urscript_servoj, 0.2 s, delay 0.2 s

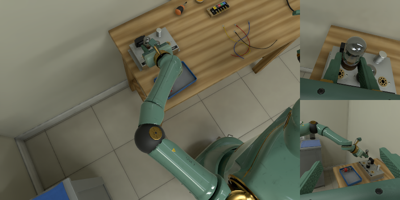R joints 50 45 44 140 -99 106 -38, 352 -268 382, 57 82 -7, 80 -53 29, 110. L joints 119 15 -114 84 -152 57 71, 739 30 132, 83 -17 -54, -20 -98 0, 31. Torso joints 191. Camera 352 358 1011, 22 -19 -96, -66 -75 0
servoj([0.8796, 0.7857, 0.7758, 2.4376, -1.7240, 1.8457, -0.6578]) # right
rq_move(0) # right
servoj([2.0735, 0.2690, -1.9891, 1.4680, -2.6548, 0.9907, 1.2397]) # left
rq_move(183) # left
set_torso([0.191])

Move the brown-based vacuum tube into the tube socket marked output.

servoj([0.8822, 0.7873, 0.7747, 2.4369, -1.7234, 1.8454, -0.6561]) # right
servoj([2.1032, 0.0982, -1.9664, 1.3819, -2.6049, 1.0719, 1.2395]) # left
rq_move(205) # left
